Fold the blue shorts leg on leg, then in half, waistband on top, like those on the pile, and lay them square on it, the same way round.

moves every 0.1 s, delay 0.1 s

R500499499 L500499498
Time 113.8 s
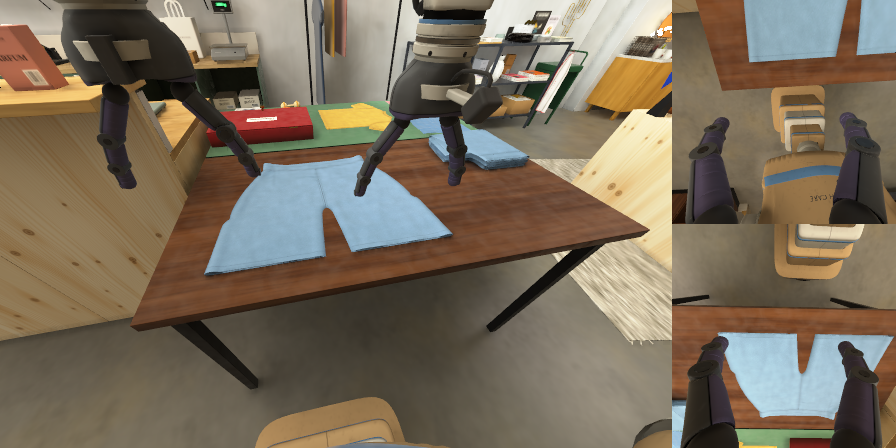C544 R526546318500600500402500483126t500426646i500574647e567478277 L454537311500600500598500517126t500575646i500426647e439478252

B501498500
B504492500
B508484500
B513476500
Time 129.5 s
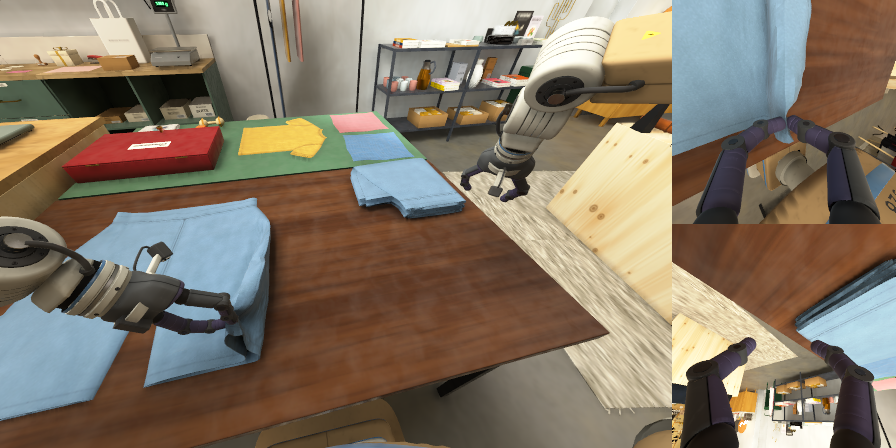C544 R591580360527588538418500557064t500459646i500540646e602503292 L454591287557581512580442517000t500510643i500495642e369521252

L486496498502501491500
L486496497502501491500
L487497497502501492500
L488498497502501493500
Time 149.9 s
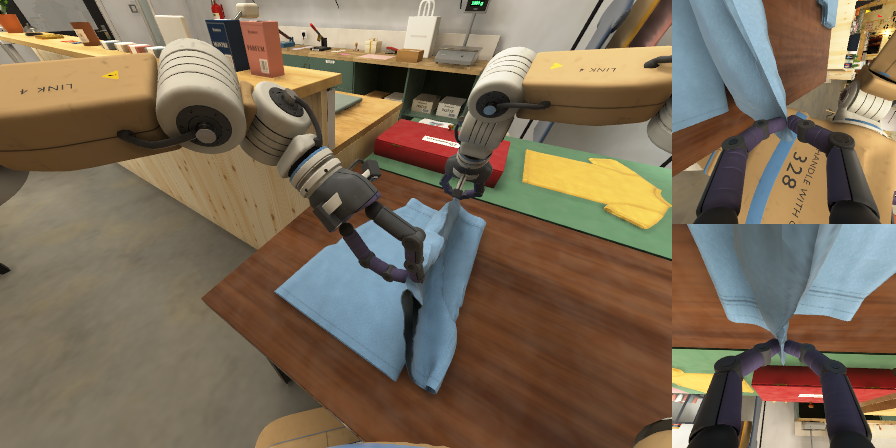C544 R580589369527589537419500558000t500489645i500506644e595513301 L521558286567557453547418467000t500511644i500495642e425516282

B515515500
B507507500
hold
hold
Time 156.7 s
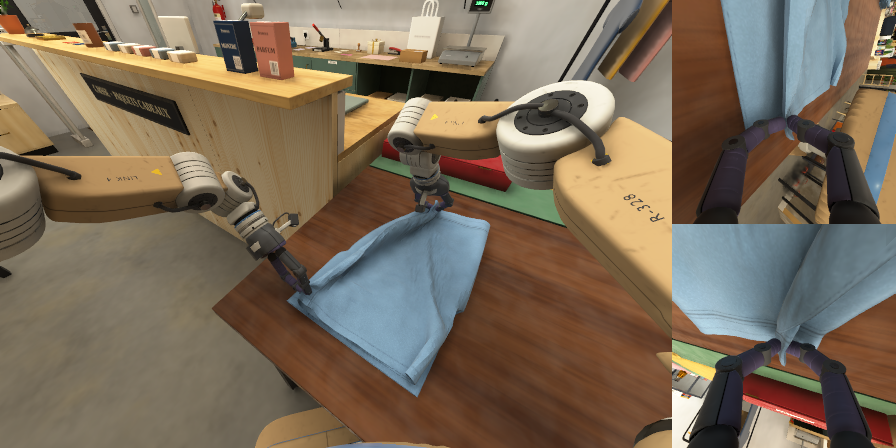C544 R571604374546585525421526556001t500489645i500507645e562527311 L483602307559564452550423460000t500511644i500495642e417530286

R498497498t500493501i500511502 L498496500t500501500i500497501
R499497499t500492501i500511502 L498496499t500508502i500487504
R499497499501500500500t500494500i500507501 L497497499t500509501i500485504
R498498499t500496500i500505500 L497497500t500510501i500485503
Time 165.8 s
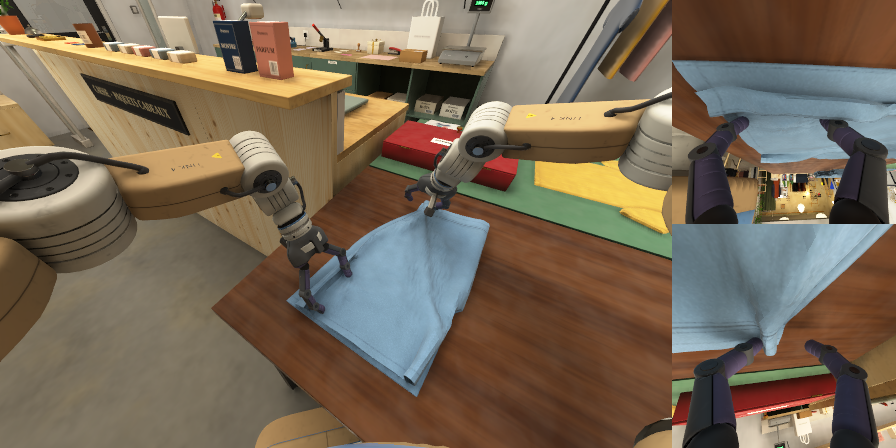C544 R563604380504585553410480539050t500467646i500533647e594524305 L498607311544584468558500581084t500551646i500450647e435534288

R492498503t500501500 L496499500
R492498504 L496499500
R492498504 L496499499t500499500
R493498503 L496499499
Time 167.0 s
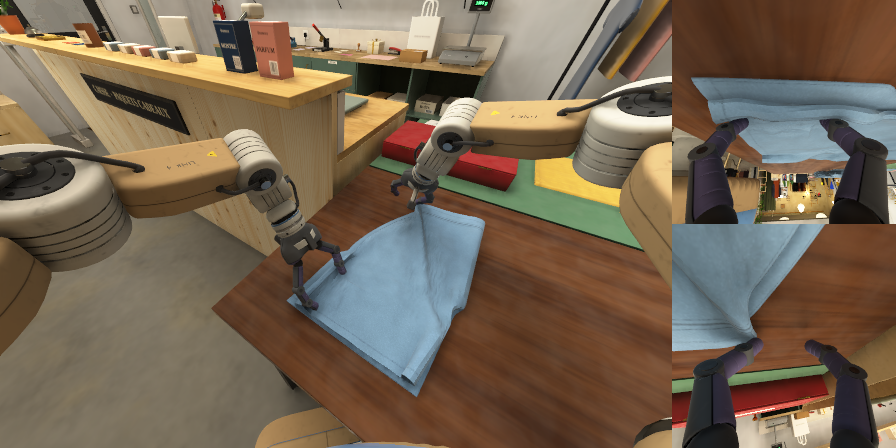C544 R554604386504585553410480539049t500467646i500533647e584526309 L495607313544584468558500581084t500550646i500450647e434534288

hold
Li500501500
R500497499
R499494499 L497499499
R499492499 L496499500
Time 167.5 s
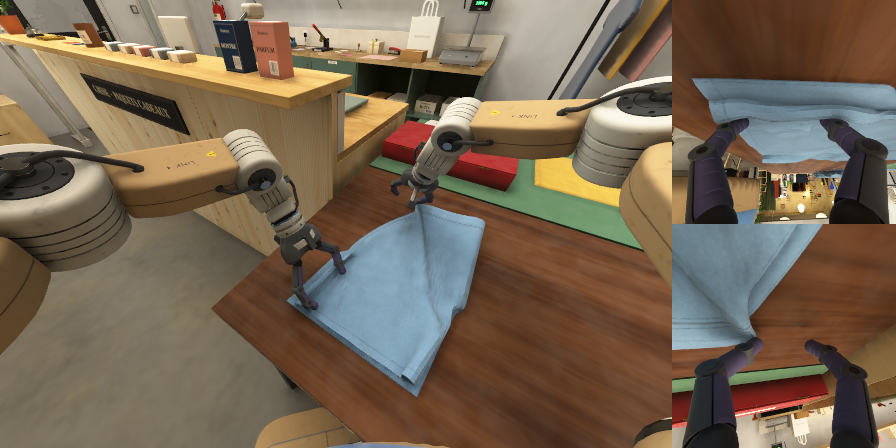C544 R554603386504585553410480539049t500467647i500533647e584525309 L495607313544584468558500581084t500551646i500450647e434534288

R499491499 L495499500t500499501
R498491499 L495499500
R498490499 L495499500
R499490498 L496499500i500499500
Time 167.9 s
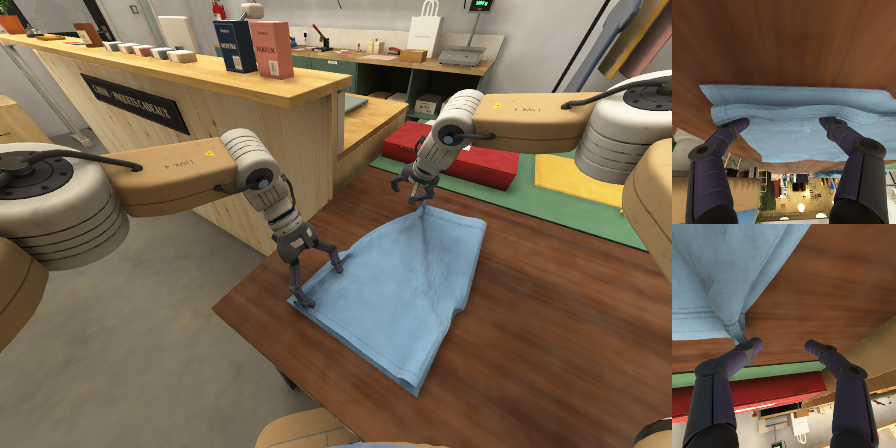C544 R554600386504585553410480539049t500467647i500533647e584524309 L493607314544584468558500581083t500550647i500451647e433533288

R499489496 L496499500
R499489493 L496499499t500501500
R500488492 L495499499
R500488492 L495500500t500501499
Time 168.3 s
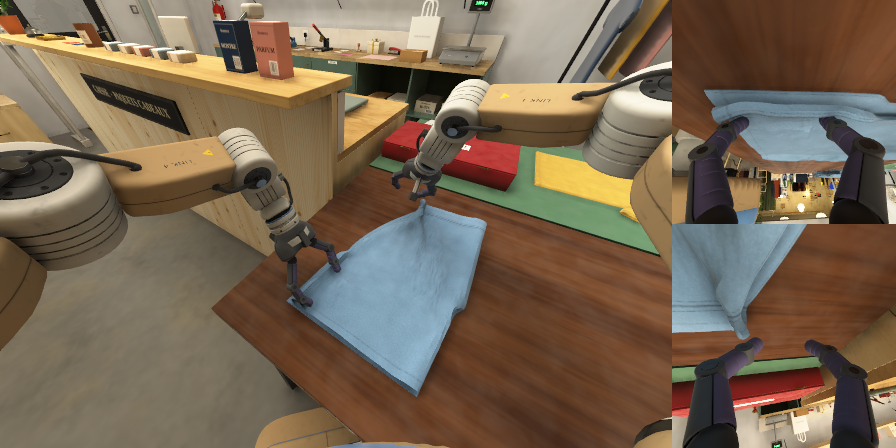C544 R554596385504585553410480539049t500467647i500533647e585522308 L492607314544584468558500581083t500550647i500450647e433533288

R499488492 L495500500
R499488493 L496499500
R500488493 L495499500t500499500
R500489492e501492497 L495499500
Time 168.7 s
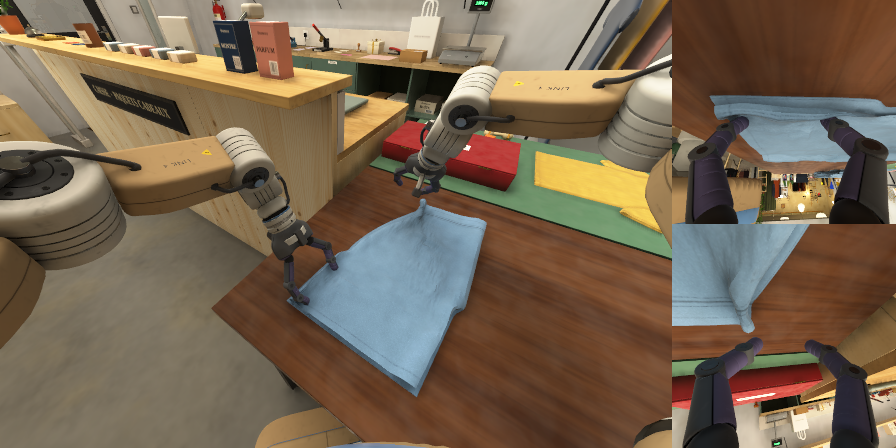C544 R554591382504585553410480539049t500467647i500533647e587519306 L490608315544584468558500581085t500551646i500450647e433533288

R500488492 L495499500
R499488492 L496499499
R499488492 L496499499
R499488492 L495499500
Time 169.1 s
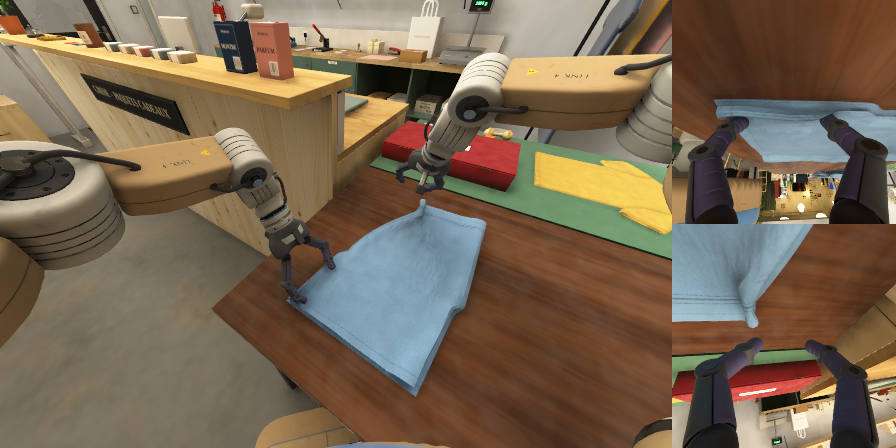C544 R554587379504585553410480539049t500467647i500533647e588516305 L489608316544584468558500581084t500551646i500450647e433533288

R499488492 L496496500
R499488493 L497493499
R500489493 L497489498
R500488492 L497485499
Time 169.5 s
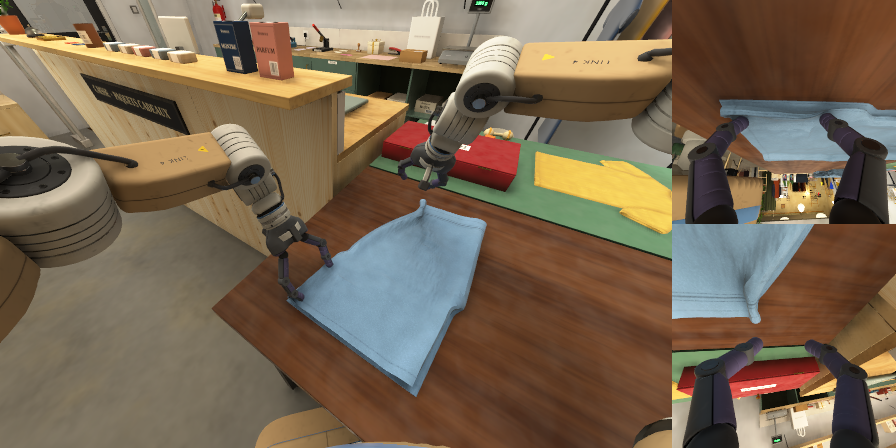C544 R554583376504585553410480539049t500467647i500533647e589513303 L488606317544584468558500581084t500550646i500450647e433532288

R499488492 L498483499
R500488492 L498483499
R500488492 L498484498
R499489493 L497485498
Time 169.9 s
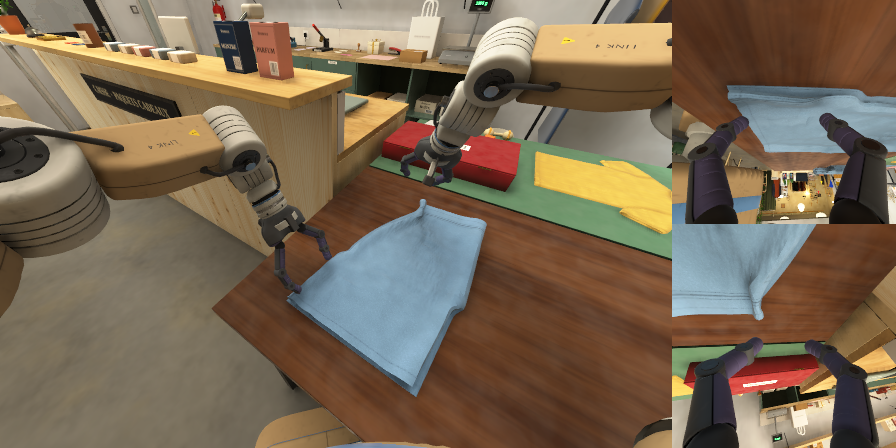C544 R554578374504585553410480539049t500467647i500533647e591511302 L487599318544584468558500581084t500550646i500450647e433528287

R499493495 L498491498
hold
hold
hold
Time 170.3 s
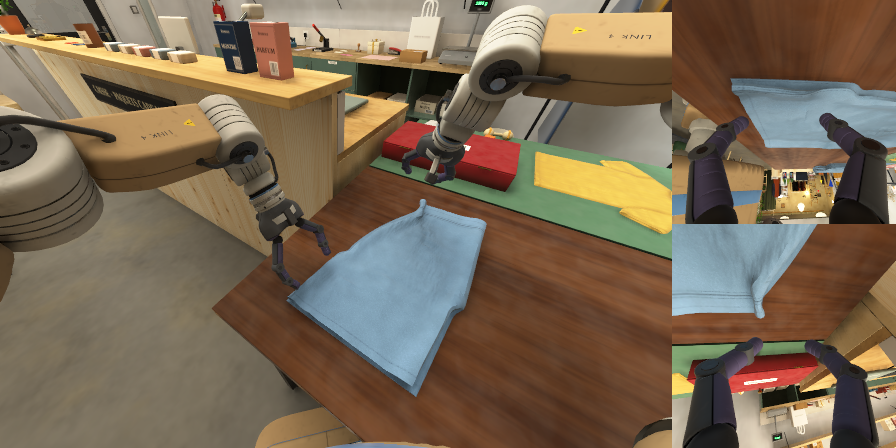C544 R554576372504585553410480539049t500467647i500533647e591509301 L486597318544584468558500581084t500550646i500450647e433526287

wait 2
L498499498500499500500 B500501498
L497499498 B500501497
L496498498500499500500 B499501496
L497498498500499500500 B499501495
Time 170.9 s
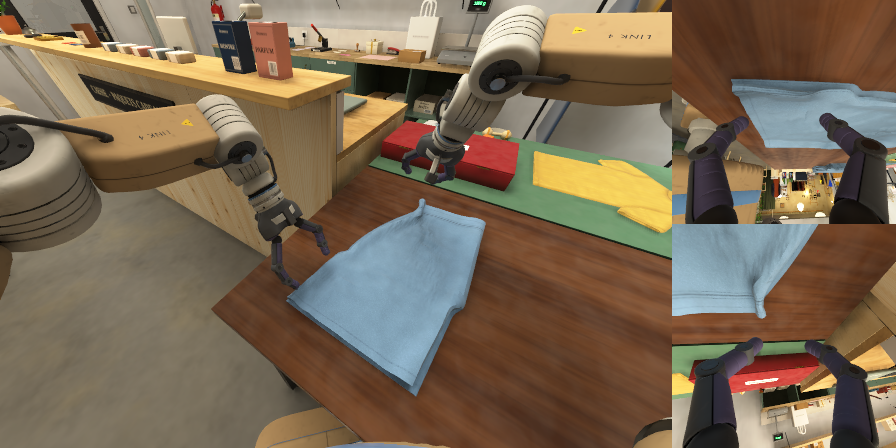C544 R554576372504585553410480539049t500467647i500533647e591509301 L486597318544584468557501582084t500550646i500450647e432526287

L496499498500499500500 B499502493
L495499498500498500500 B499502492
L494499498 B498502491
L494499498500498500500 B498502490
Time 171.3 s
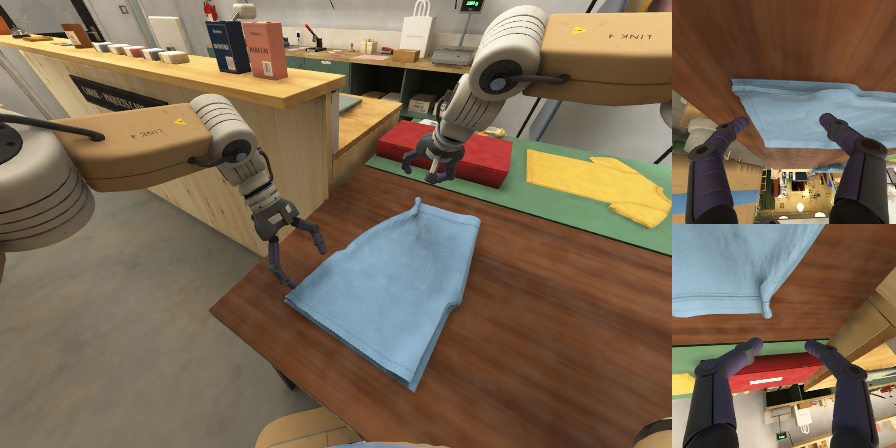C544 R554576372504585553410480539049t500467647i500533647e591509301 L484596318545584469555501583084t500550646i500450647e430526287

L494499499500497500500 B498503489
L493499499500497500500 B498503488
L493499498500498500500 B498504487
L493499499500497500500 B497504486
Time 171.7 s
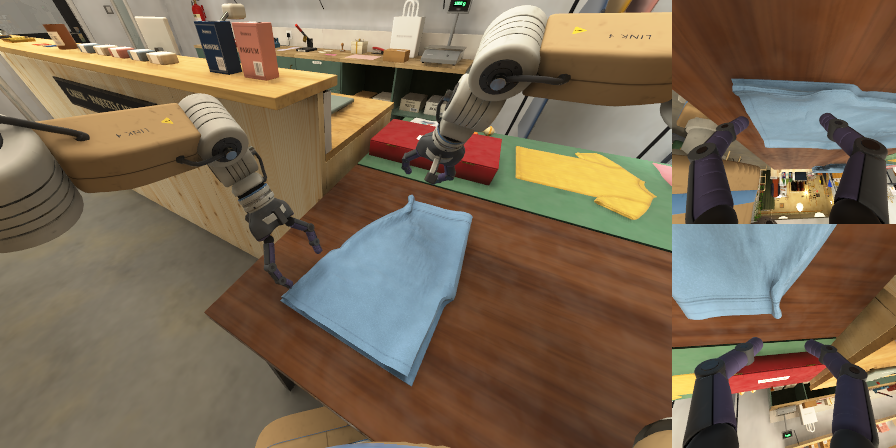C544 R554576372504585553410480539049t500467647i500533647e591509301 L482597319546584471552501585084t500550646i500450647e427526287

L492499499500497500500 B497504484
L491499498501497500500 B497504483
L491498499500497500500 B497504483
L490499499500496500500 B497505482
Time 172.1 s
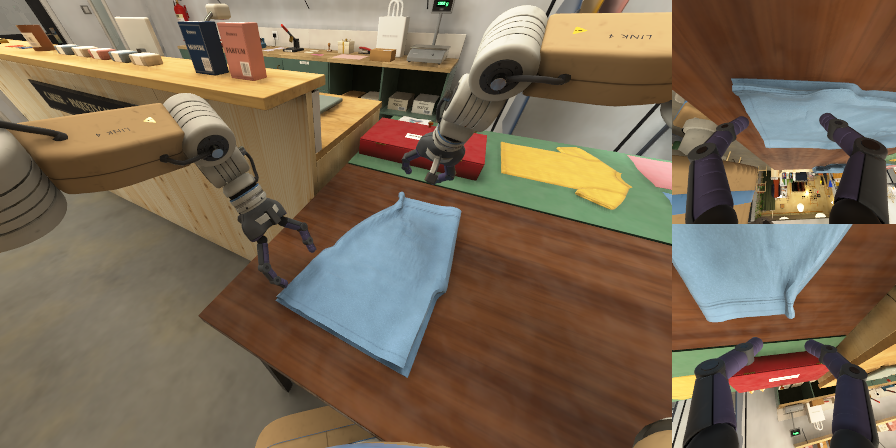C544 R554576372504585553410480539049t500467647i500533647e591509302 L479597319547584473548501588084t500550646i500450647e422526286

L491499498500496499500 B497505482
L489499498500496499500 B497505481
L489499498500496500500 B497505480
L490499498500496500500 B496505479
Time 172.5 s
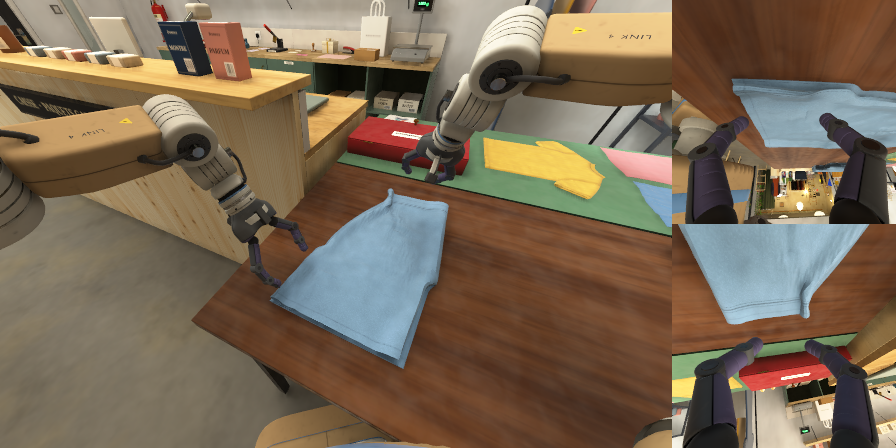C544 R554576372504585553410480539049t500467647i500533647e591509302 L475596320549584476543500590084t500550646i500450647e416527285

L489499498500496500500 B496505478
L488498498500496500500 B496506477
L488499498500495500500 B496506478
L488499498500495500500 B496506477
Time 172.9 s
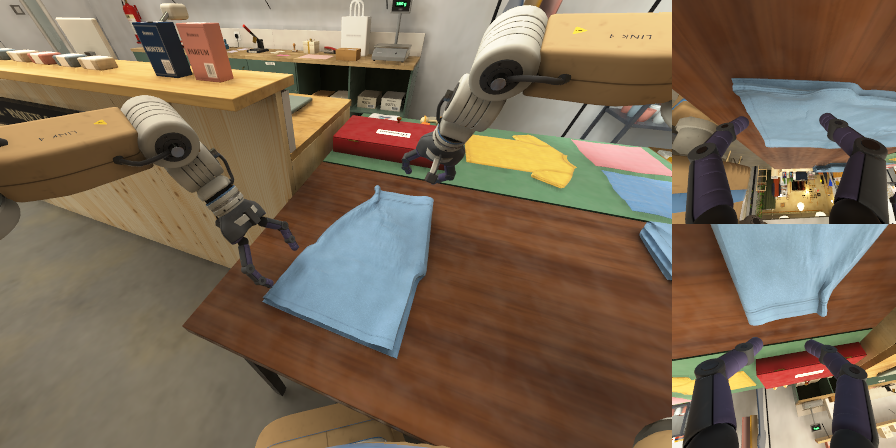C544 R554576372504585553410480539049t500467647i500533647e591509302 L470596320551584479537501593084t500550646i500450647e410528284

L488499498500495500500 B496506476
L488499498500495500500 B496507476
L488498497500496500500 B496506476
L488498497500495500500 B496506476
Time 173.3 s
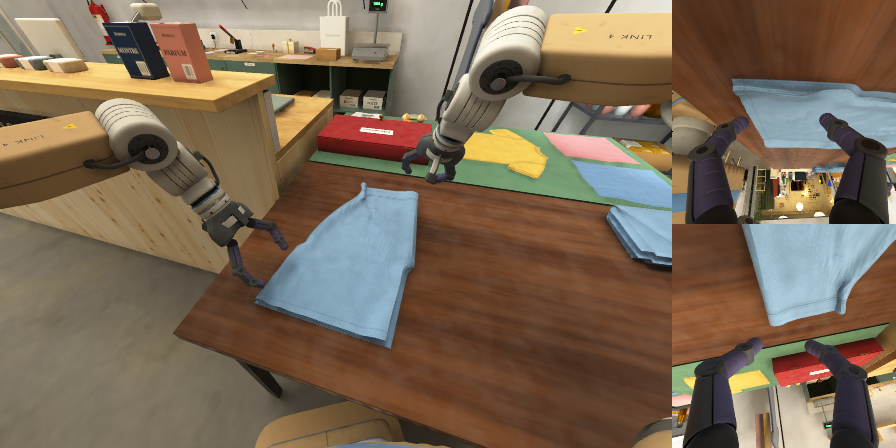C544 R554576372504585553410480539049t500467647i500533647e591509302 L465597320552584483530501595084t500550646i500450647e403529282

L489499497500495500500 B496506476
L488499497500495500500 B496507475
L487499496500495500500 B495507475
L487499496500495500500 B495507475
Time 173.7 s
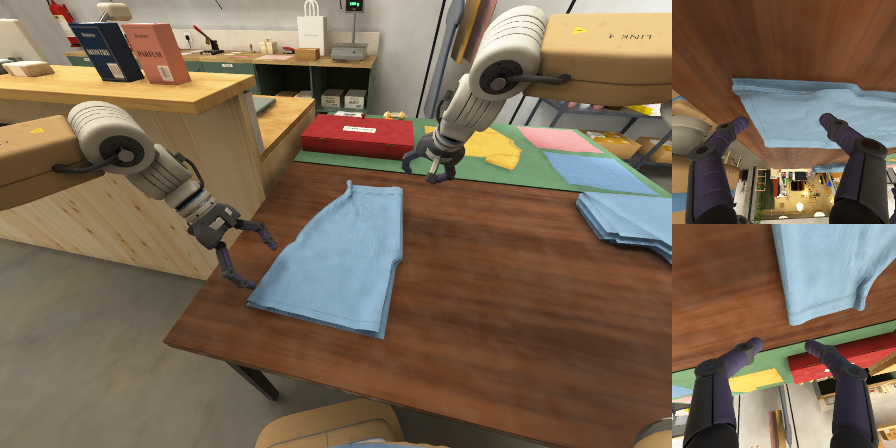C544 R554576372504585553410480539049t500467647i500533647e591509302 L460596320553584487522501597084t500550646i500450647e397530279

L489499496500496500500 B496506476
L488499496500495500500 B496506475
L488499496500495500500 B496506475
L489498495500495500500 B496506475
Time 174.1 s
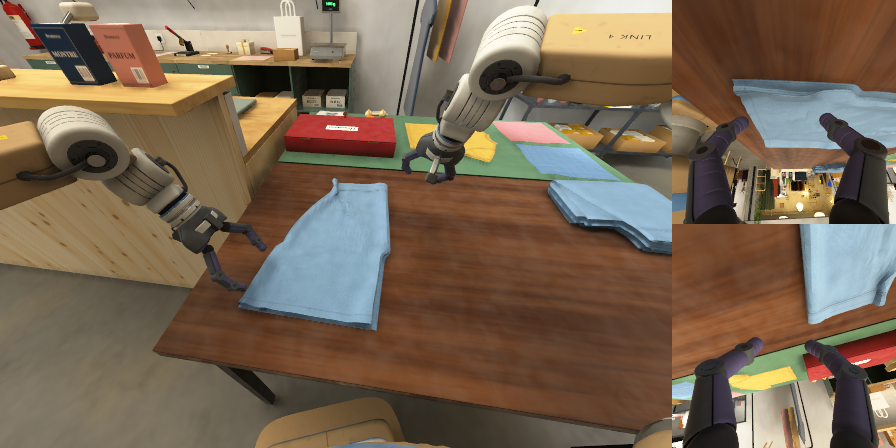C544 R554576372504585553410480539049t500467647i500533647e591509302 L455597318554584491515501599084t500550646i500450647e391531276

L489498495500495500500 B496506476
L489499495500496500500 B496506477
L489499496500496500500 B496507476
L490499495500495500500 B496506477
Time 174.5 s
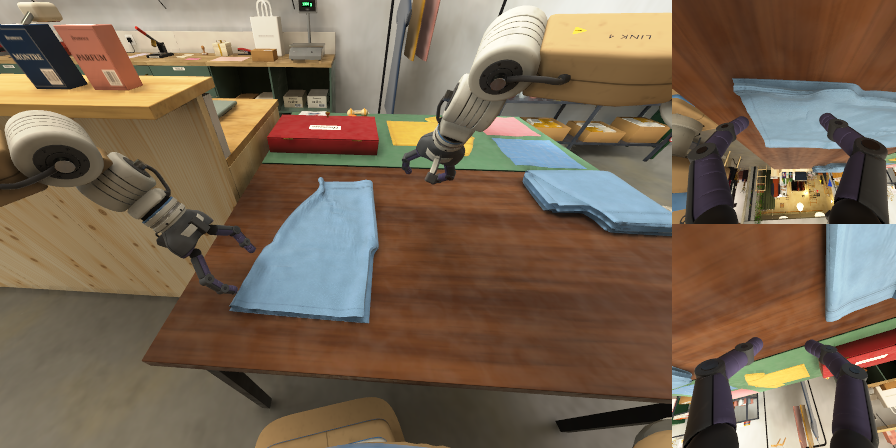C544 R554576372504585553410480539049t500467647i500533647e591509302 L450596317554584495508500600084t500550646i500450647e385532272

L489499495500495500500 B496506478
L490499495500496500500 B496506478
L490499495500496500500 B496506478
L491499495500496500500 B496505479
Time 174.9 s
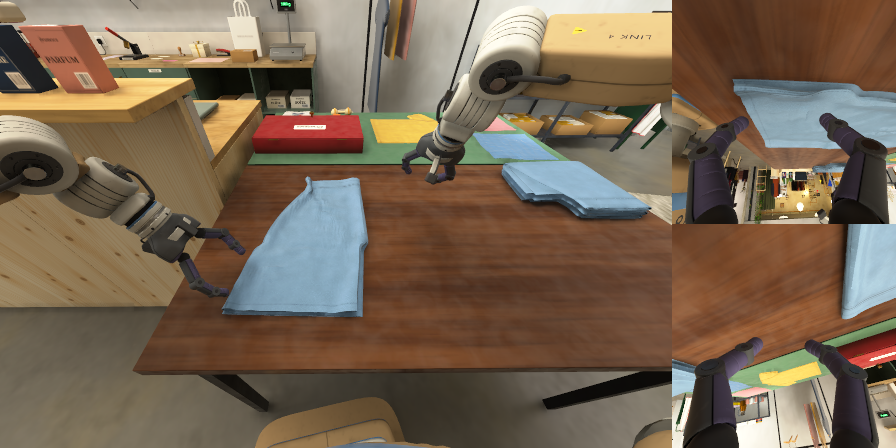C544 R554576372504585553410480539049t500467647i500533647e591509302 L445597316555584499501500600084t500550646i500450647e381533268

L491498495500496500500 B497505480
L492498495500496500500 B497505481
L492499495500496500500 B497505481
L493499495500497500500 B497504482
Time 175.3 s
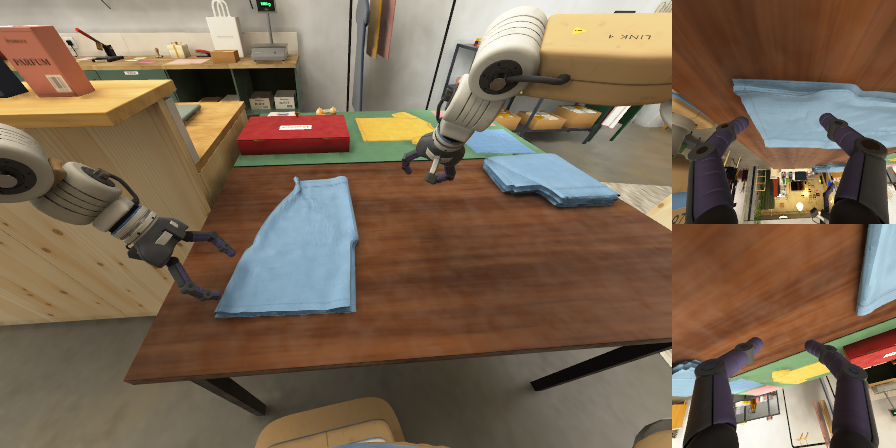C544 R554576372504585553410480539049t500467647i500533647e591509302 L441596314555584502495500600084t500550646i500450647e377534264

L493499495500497500500 B497504483
L494499495500497500500 B497504485
L494499496500497500500 B497504485
L494499496500497500500 B498504486
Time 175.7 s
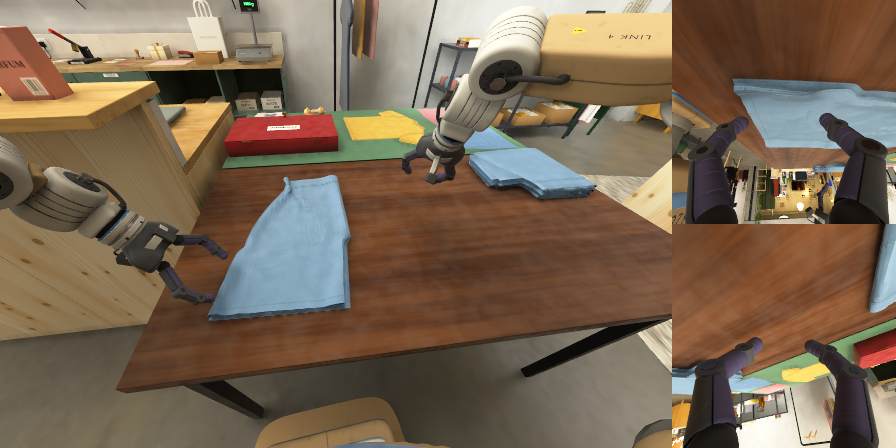C544 R554576372504585553410480539049t500467647i500533647e591509302 L438597313555584505490500600084t500550646i500450647e373535261

L495498496500498500500 B498503487
L496498496500498500500 B498503488
L497498496500498500500 B498503490
L496499496500498500500 B498503490
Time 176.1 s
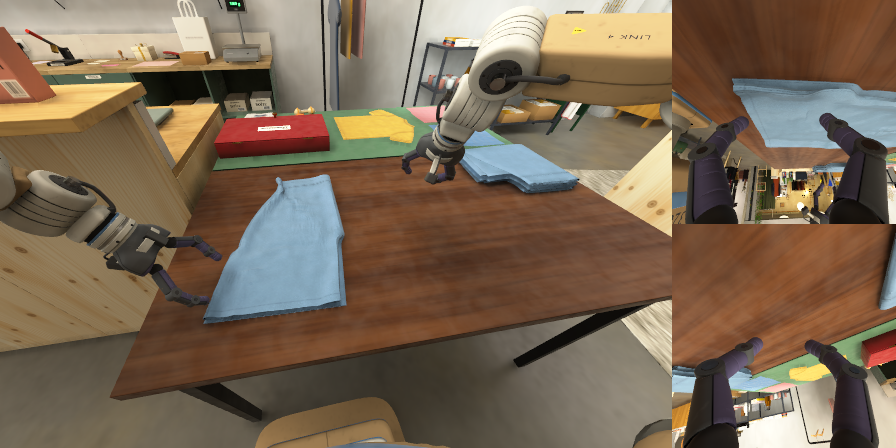C544 R554576372504585553410480539049t500467647i500533647e591509302 L436596312554584507487500599084t500550646i500450647e371535259

L496499497500498500500 B498502491
L497499497 B499502493
L499499498500499501500 B499502494
L499499498 B499501495
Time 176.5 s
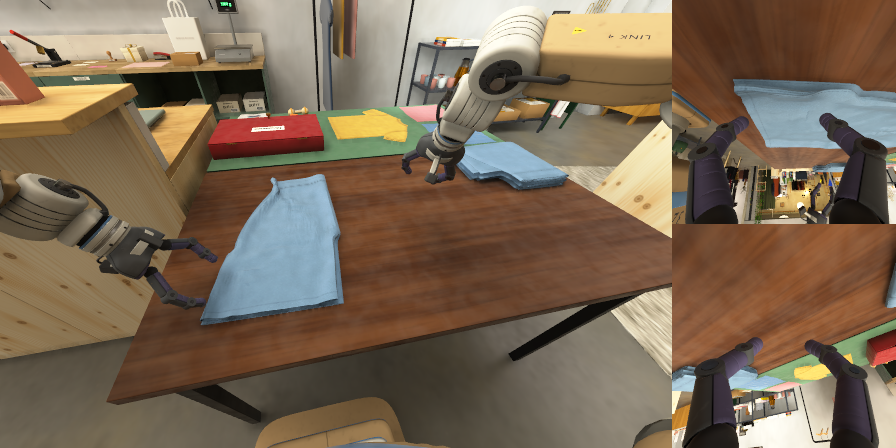C544 R554576372504585553410480539049t500467647i500533647e592509302 L434597311554584508484501599084t500550646i500450647e370536257

L499498498500499500500 B499501496
L500498498 B500501497
L500499498
hold
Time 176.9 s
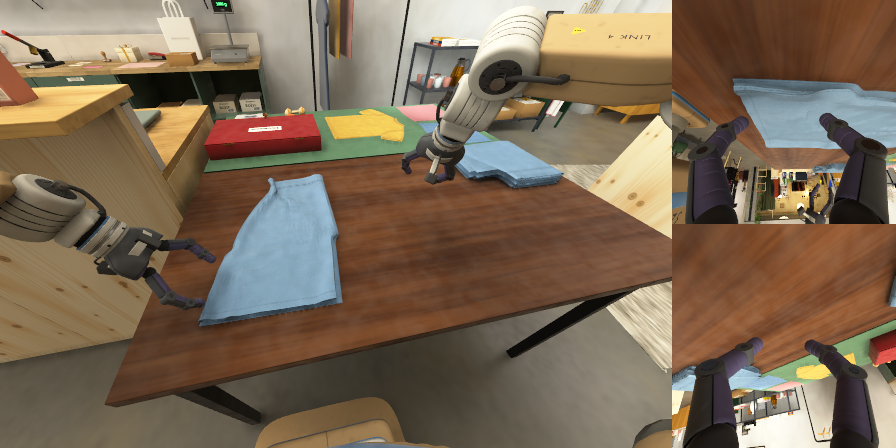C544 R554576372504585553410480539049t500467647i500533647e592509301 L434597311554584509483501599084t500550646i500450647e370536256

hold
hold
R495499494500497500500t500501500i500499500 L501499499t500498500i500504500
R489499490501494500500 L502499500t500494500i500510500
R487499488501492499500 Lt500496500i500506500
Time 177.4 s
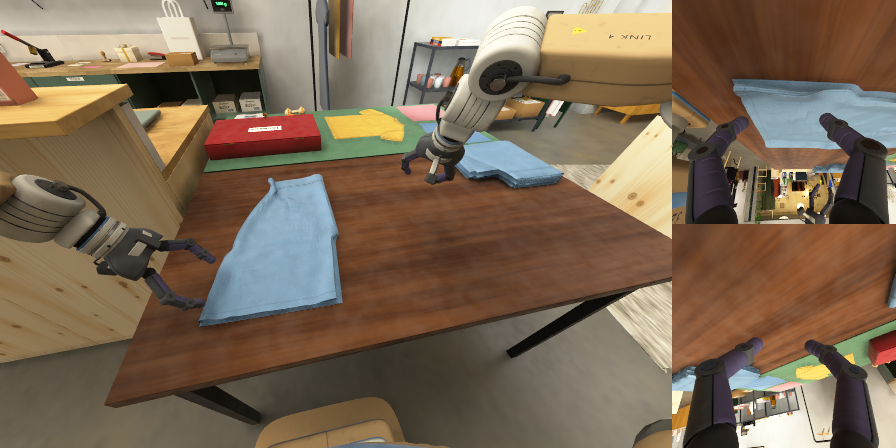C544 R553576372503585553409480537049t500467647i500532647e592509301 L434597311554584509483501599083t500550646i500450647e370536256

R486499488501492499500i500499500 L502499499t500491500i500513500
R484499487500491499500 L502499499500500501500t500501500i500497500
R483499486500490499500t500501500i500499500 L503500500t500501500i500497500
R482499485501489499500 L503500500
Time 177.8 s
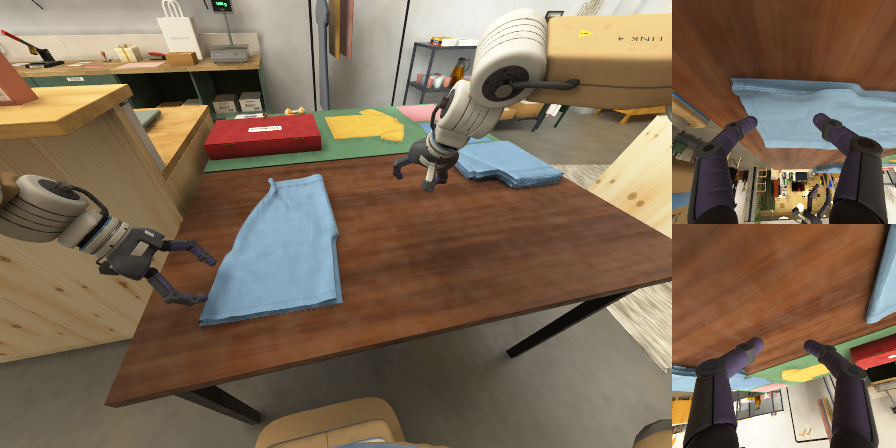C544 R547576367498584554405481526048t500468647i500532647e592509301 L435597311553584509483501599065t500543646i500461647e370536257

R482500485501489500500t500502499i500498499 L503500500t500499500i500499500
R481500484500488500500i500499500 Li500501500
R481501484500488499500t500502500i500498500 L502499500500500501500
R480501484501487499500t500501500i500499500e497498500 L503500500t500494500i500510500
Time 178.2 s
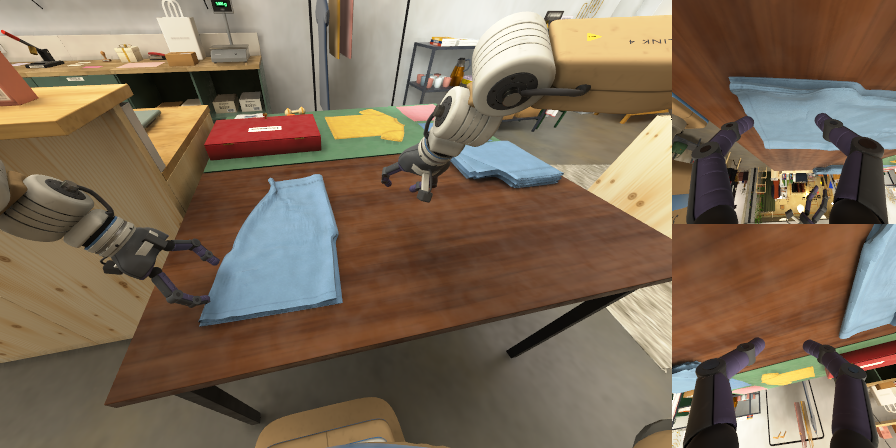C544 R538577361490584554402482509044t500470646i500530647e593509300 L436597311553584508483501599072t500545646i500456647e371536258

R480501483501486499500i500498500 L503500500t500495500i500504500
R480501483501486499500i500499500 L503500500t500489499i500515498
R480502483501486499500t500501500i500498500 L503500500500500501500t500497500i500501500
R479503483501485499500i500499500 L503500500t500495499i500507499
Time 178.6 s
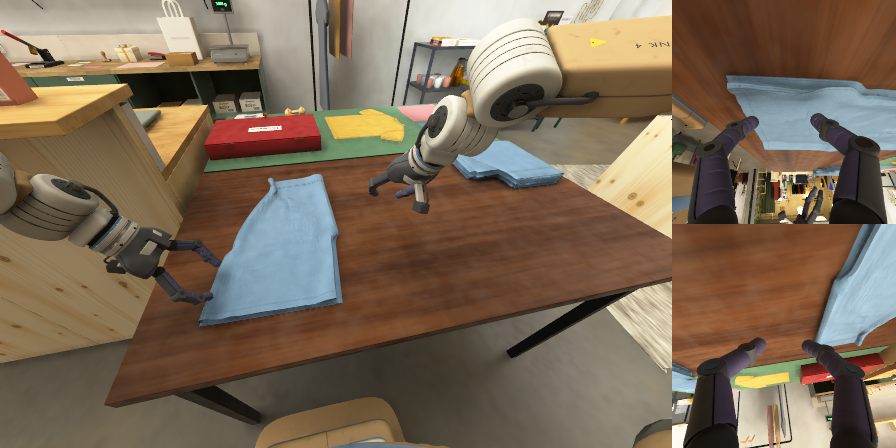C544 R529578354481583552402484489042t500471646i500529647e592508300 L437598312552585508483501599058t500538646i500464646e371536259

R480503484501485499500i500499500 L503500500t500500501i500498501
R480503484501485499500 L503500500500500501500
R481503483501484499500t500501500i500498500 L502500500i500500501
R481504483501484499500i500499500 L502501500t500496499i500507499
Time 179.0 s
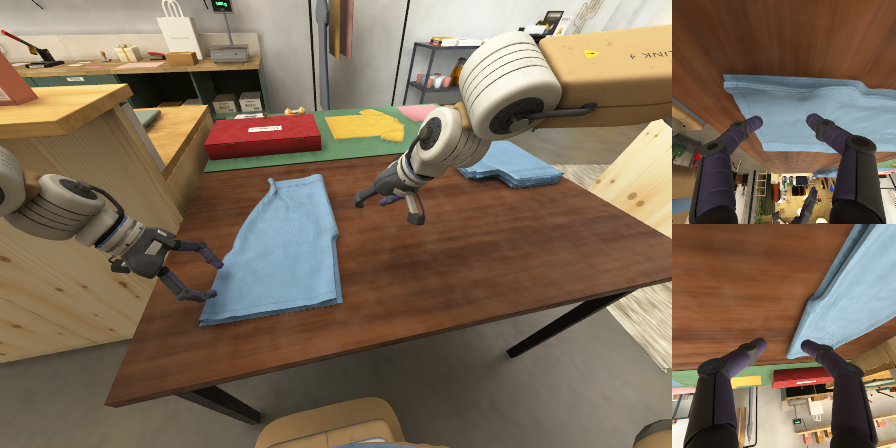C544 R519580347471583548407487467040t500471646i500528647e591509302 L438599312551585508483501599052t500535646i500466647e372536260

R481505484501484499500i500499500 L503501500t500496500i500504500
R482505485501483499500t500501500 L503501500501500501500t500491498i500512497
R483505486501483499500i500499500e495503503 Lt500496500i500502500
R483505486501483499500t500504499i500494498 L502500499500500501500t500494499i500509498
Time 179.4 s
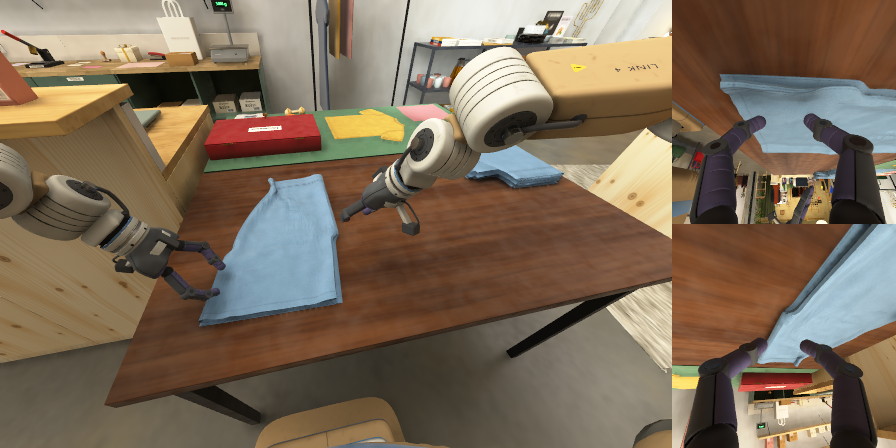C544 R511582340462583541417489445038t500472646i500527647e589511303 L438600313551586509483500599041t500530646i500472646e373536261

R484505486501484499500t500500501i500499500 L502501499t500498501i500499501
R485506487501484499500t500504499i500494499 L502502500500500501500t500495499i500507499
R486506488501484498500t500499500i500501501 L502501500t500501501i500497502
R487506488501484498500t500501500 L502500499t500501500i500498501
